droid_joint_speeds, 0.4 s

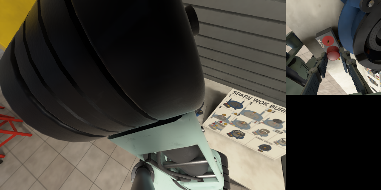R joints -101 33 -68 138 24 45 114, 250 122 141, -5 -32 -95, 99 -17 0, 34. Torso joints 389. Base. Camera -21 168 710, 45 25 -86, 49 -87 0

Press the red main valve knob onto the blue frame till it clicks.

[0.24, 0.15, 0.30, 0.07, 0.31, -0.19, -0.02, 1.00, 0.000, 0.000, 0.000, 0.000]
